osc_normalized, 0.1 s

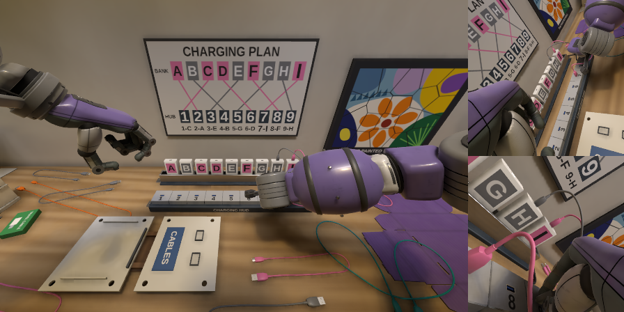R 583 -210 54, 13 -50 -86, 85 -38 36, 0, tips 6 45 122, 17 56 126, 6 45 63, -10 43 55. L 458 202 253, 0 0 -100, -70 72 -1, 15, tips 17 -26 106, 17 -68 107, 6 -43 74, -10 -40 66. Base. Head 0 33. Camera 198 1 442, 84 0 -54, 0 -100 0

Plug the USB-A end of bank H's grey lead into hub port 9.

[0.005, 0.003, 0.001, 0.009, -0.011, 0.012, 1.00, 0.000, 0.000, 0.000, 0.000, 0.000, 0.000, 0.000, 0.000, 0.000, 0.000, 0.000, 0.000, 0.000, 0.000, 0.000, 0.000, 0.000, 0.000, 0.69, 0.000, 0.000, 0.000, 0.000, 0.000, 0.000, 0.000, 0.000, 0.000, 0.000, 0.000, 0.000, 0.000, 0.000, 0.000, 0.000, 0.000]
